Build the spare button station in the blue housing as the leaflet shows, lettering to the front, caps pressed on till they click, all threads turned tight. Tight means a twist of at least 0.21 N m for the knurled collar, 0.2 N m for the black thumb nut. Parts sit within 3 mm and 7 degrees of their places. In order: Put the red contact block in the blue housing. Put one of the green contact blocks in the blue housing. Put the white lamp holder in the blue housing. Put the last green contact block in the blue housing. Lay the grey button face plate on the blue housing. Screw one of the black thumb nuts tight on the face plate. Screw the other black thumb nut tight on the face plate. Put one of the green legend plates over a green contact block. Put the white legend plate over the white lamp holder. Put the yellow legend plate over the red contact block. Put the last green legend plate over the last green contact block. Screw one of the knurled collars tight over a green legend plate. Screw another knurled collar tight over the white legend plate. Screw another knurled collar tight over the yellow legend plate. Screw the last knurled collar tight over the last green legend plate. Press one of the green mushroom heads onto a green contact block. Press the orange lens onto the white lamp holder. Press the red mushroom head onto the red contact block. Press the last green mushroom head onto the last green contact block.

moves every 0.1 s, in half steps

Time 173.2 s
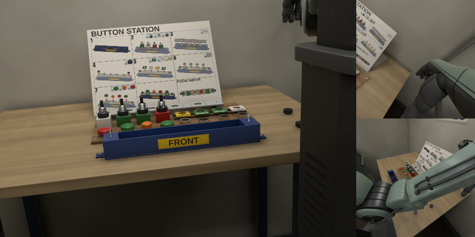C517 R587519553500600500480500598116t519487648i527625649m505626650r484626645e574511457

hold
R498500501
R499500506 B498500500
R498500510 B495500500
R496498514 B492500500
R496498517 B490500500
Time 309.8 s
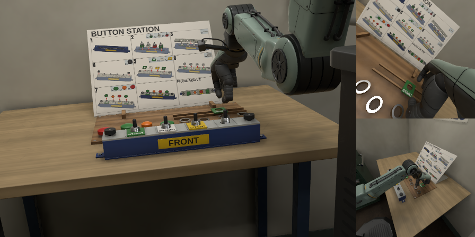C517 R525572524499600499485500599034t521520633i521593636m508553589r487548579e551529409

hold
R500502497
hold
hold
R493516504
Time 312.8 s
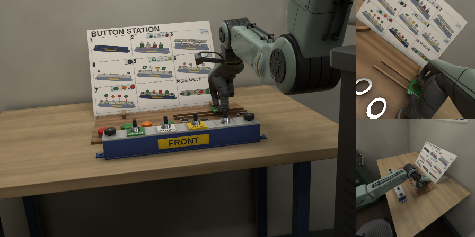C517 R523579524500600500485500599025t522526629i522586631m508553578r487550569e550529408

R498464419m500501498r500501498
R497464404
R497464402
R497464402
R497466402
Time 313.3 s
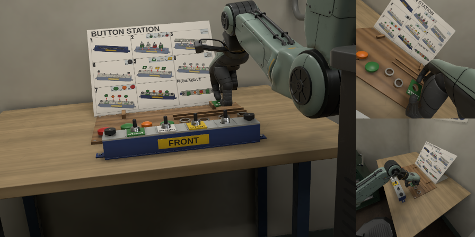C517 R523568500500600501486499599025t522526629i522586631m508554576r487551567e554534387

R497468399
R497470399
R497484399
R498500409
R499522442
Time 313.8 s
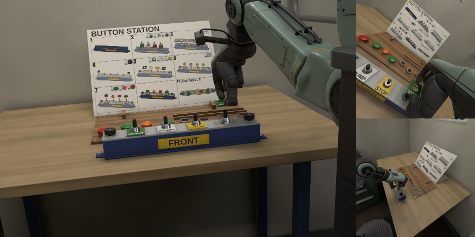C517 R522562473500600501486499599025t522526629i522586631m508554576r487551567e561533365

R499538477
R499534496499502498500
R499518498
R500508497
hold
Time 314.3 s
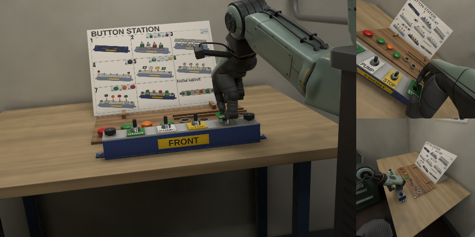C517 R522568471501600500486500599025t522526629i522586631m508554576r487551567e563533362

hold
hold
hold
R500504497
R500506497
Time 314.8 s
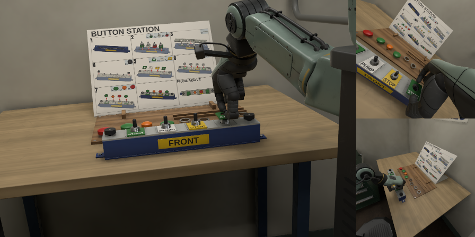C517 R522568471500600500486500599025t522526629i522586631m508554576r487551567e563533361

R500508497498502501500
R500510497
R500512497500500500500
R500512497
R500510497
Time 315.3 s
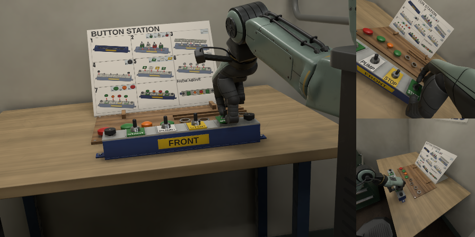C517 R522571471500600500487500599025t522526629i522586631m508554576r487551567e563533361

R500510497
R502510499
R500510500
R499508498
hold
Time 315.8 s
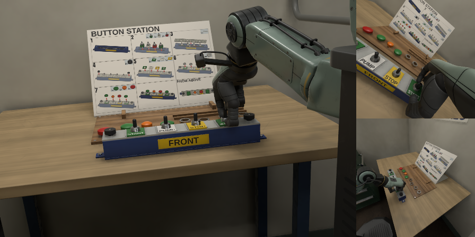C517 R522572471500600500487500599025t522526629i522586631m508554576r487551567e563533361

hold
R500502497t500503499i500497499
R500498497t500500501i500499500
R500496497t500499500i500501500
R500496497
R500498497t500498500i500503500m500500501r500500501
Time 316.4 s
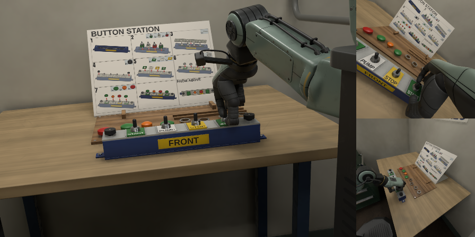C517 R522572471500600500487500599027t522525629i522587631m508554576r487551567e563533361

Rt499496502i499505502m500499506r500498506
Rt499497501m500500507r500499506
Ri499502501m500500507r500499507
R500498497m500500507r500499506
R500486497m500499506r500499505
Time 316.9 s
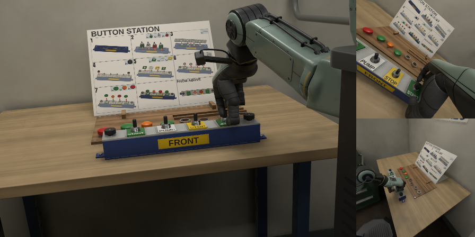C517 R522571471500600500487500599032t521522630i521591632m508553587r487548577e563533361

R500470497
R500454497r500500502
R500446497m500500501
R499452498
R499466498
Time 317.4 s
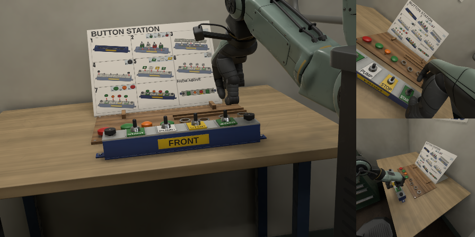C517 R522558471500600500487500599031t521522630i521591632m508552590r487548580e562533364

R500484497
hold
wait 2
Rt500499502i500501502m500500501
Rt501494509i501509510m499501513
Rt502482517i504521517m498511537
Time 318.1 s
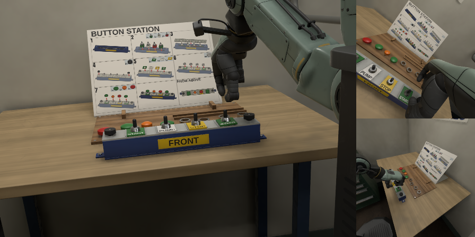C517 R522557471500600500487500599035t522520634i521594637m508552594r487548580e561533365

Rt499472515i504528513m499545554
Rt500474507i506522505m501569542
Rt498486500i506510500m502558519
Rt498494498i505503499m502528501
Rm501509499
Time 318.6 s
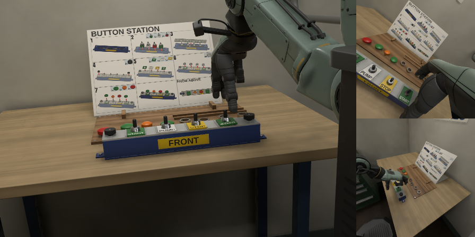C517 R522557471500600500487500599116t521489648i530624649m508622650r487548580e561533365

Ri501501500
hold
R502502506t499508501i500493501m500495500
R504506527500498500500t500512502i500490501m500491500
R507512553t500513501i500489500m500489500
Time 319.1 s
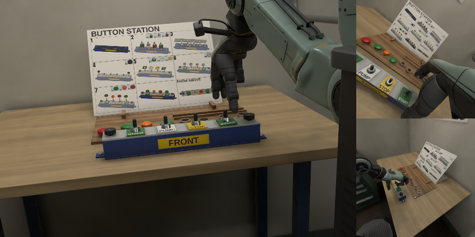C517 R523557473500600500486500599106t520494648i531618650m508620649r487548580e560534368

R512520578500496500500t500512501i500490500m500490501
R514528592t500511500i500490500m500490500
R515532597503496500500t500511500i500490500m500489500
R512530591503496500500t500511500i500490500m500489500
R511530576503496500500t500511500i500490500m500489500
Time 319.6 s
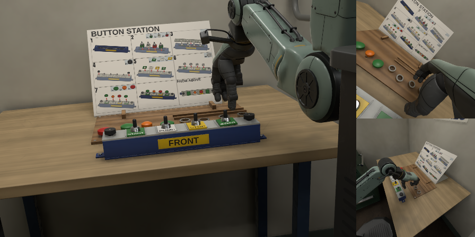C517 R525565498500600499482501598071t520513649i531602650m508603650r487548580e554534387

R508528558t500509500i500490500m500490500
R507522531t500509500i500489500m500490500
R502514509t500508500i500495500m500490500
Rt500502500i500495500m500495500
Rt500503500i500496500m500496500
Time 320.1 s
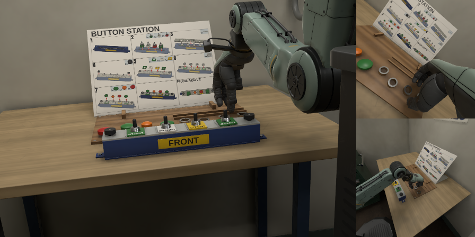C517 R527570507500600500481500598044t520525649i531589650m508587650r487548580e553533393

Ri500497500m500499500
R499500498500498500500t500500499
Rt500501500m500499500
Ri500499500
R497508500
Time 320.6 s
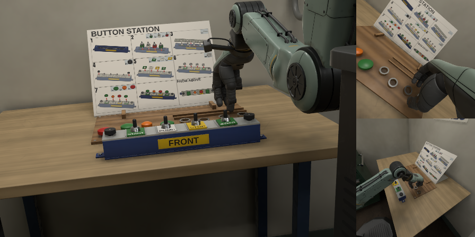C517 R526570507500600500481500598040t520527649i531586650m508585650r487548580e553533393

R491522508
R486532511t500503500i500497500m500497500
R491538508t500506500i500495500m500495500
R496534501i500495500m500495500
R500518497t500505500i500495500m500495500
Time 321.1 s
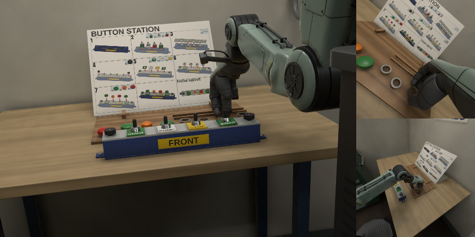C517 R524578509500600500480500598030t520532649i531581650m508581650r487548580e553532394

Rt500499500i500495500m500495500
Ri500495500m500500499
R500502497i500494500m500501500
Ri500497500
Rt500507499i500499499m500497500r500500499
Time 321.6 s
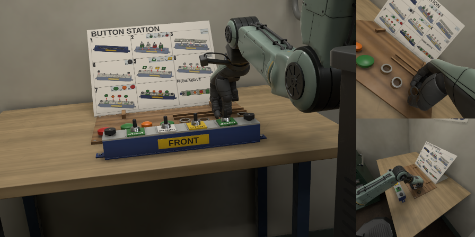C517 R524578509500600500481500598028t520530649i531574651m508580650r487548580e553533394

R499496496t501510498i499498499m500495499r500500496
R496480495500498500500
R484466487500490500500t501509498i499495499m500495498r500500496
R462458469500480500500t500510498m499494498r500500497
R442460452500474500500t500511498i499494498m499493498r500500497
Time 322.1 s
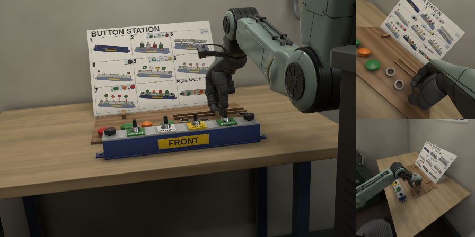C517 R520572505500600500473500596024t520533649i530574650m508578650r487548574e553533393

R430468443500472500500t501513497i499494498r500500497
R425476440500470500500t501514496i499493498m500493497r500501497
R422478440500470500500t501515496m500492497r500501497
R421480438498470501500r500501497
R421482438498470501500
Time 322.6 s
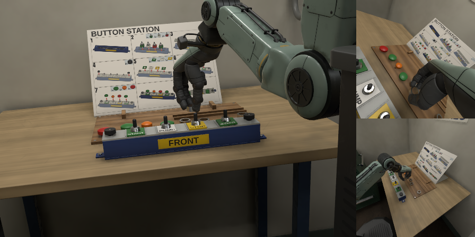C517 R500564489501600501448500585023t520534649i530574650m508577650r487550570e552533388

R422482440498470501500r500501498
R424482438498470501500
R421482438498470501500r499502499
R421484438498470501500
R426486441498472501500
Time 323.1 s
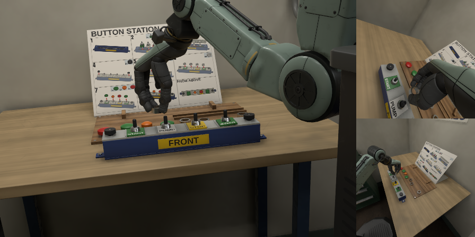C517 R478559473501600501426500567023t520534649i530574650m508577650r486552567e549533387

R437492448498474501500
R453498461498480501500
R474504480500488503500
R490506490500494503500t501513497i499494498m500493497
Rt500511497i499495498
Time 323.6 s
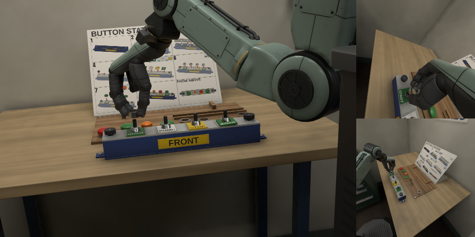C517 R468558464500600500416500555023t520534649i530574650m508577650r486552567e547533388

R500504497t500510498m500494498
hold
Ri500496499
hold
R500506497
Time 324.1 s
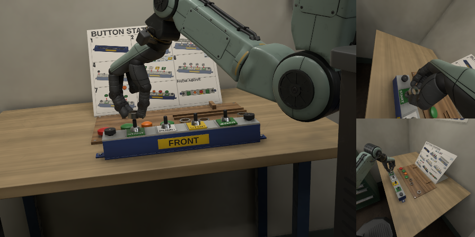C517 R468559464500600500416500555024t519533649i531573650m508577650r486552567e548533388

R500510497
R500512497
R500512497
R500512497
R500512497
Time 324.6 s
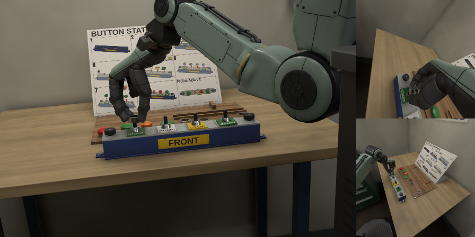C517 R468561464500600500416500555023t519533649i531573650m508577650r486552567e548533387

R500510497
R500508497
hold
hold
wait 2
R500504497
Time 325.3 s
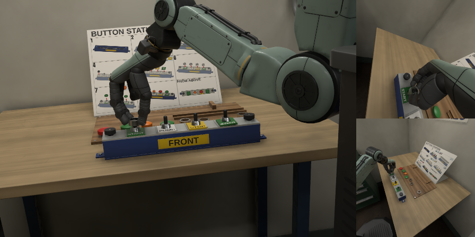C517 R468563464500600500416500555023t519533649i531573650m508577650r486552567e549533386

R497506497
R499508496
R500510497
R500510497
R500510497
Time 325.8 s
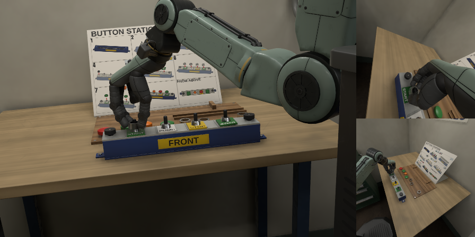C517 R467565464500600500416500555023t519533649i531573650m508577650r486552567e549533386

R500510497
R500508497t501512497
Rt502513496i499495498m500493497
R500506500t502515496i498494498m500492497
hold
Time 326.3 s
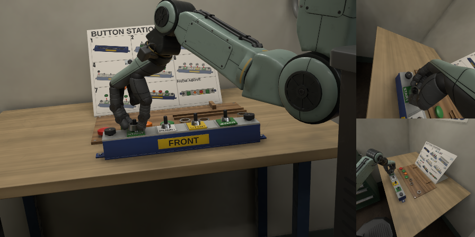C517 R467566464499600500416499554023t520533648i531573649m508577649r486552567e549533386

hold
R502506499499526498500
R502506499499552498500
R500506497502560499500
R500506497502546499500t500507499i500497500m500497499
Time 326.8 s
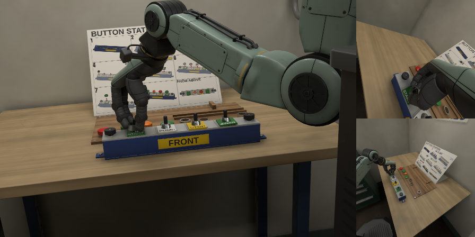C517 R467566464500600500436500577023t520534648i530573649m508577649r486552567e550534384

R502506499500522500500t501500500i500501500m500499500
Rt501499500m500501500
hold
Rt500500499i500501500m500501500
Rt500499500i500502500m500502500
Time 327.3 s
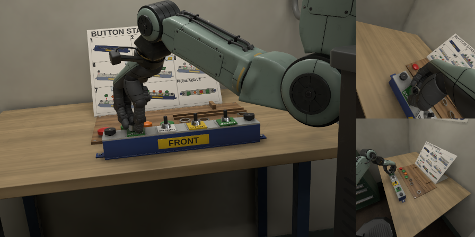C517 R467567464500600500444500583027t521531648i531575650m508579650r486552567e549534383

Rt499495500i500507500m500505500r500499501
R500500497t499494500i500511500m500506500r500498506
Rt499496500i500508500r501497508
Rt499500500r501498508
R500500510r500499506
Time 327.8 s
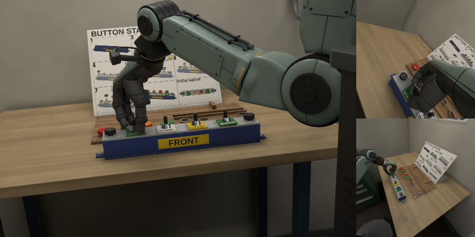C517 R467566464500600500444500583040t519526649i531585650m508585650r487549576e549534383

R498500530t500501500r500500504
R492502525
R485500504
R479500494t500509499
R475500495t501511499
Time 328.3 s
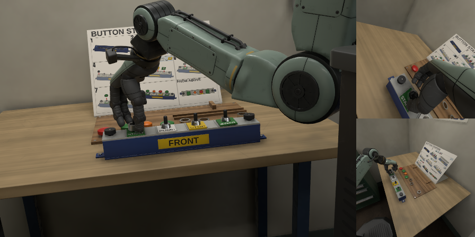C517 R465566467500600500444501583048t517519649i530586650m508585650r487549579e547533386

R471500503t503513499
R473500514t503515498
R481500524t501517498
R490500529t497518498
R504500530t494513498
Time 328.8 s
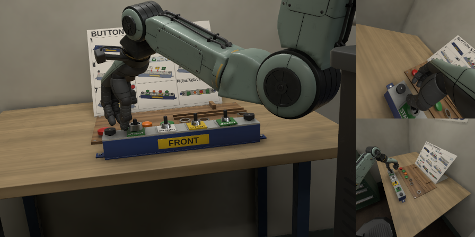C517 R459566471500600500444500583033t523534648i530586650m508585650r487549579e542532390

R519502526t494505499
R524500514t495499500
R527500501t496495501
R525500490t498494501
R522502482t499491501
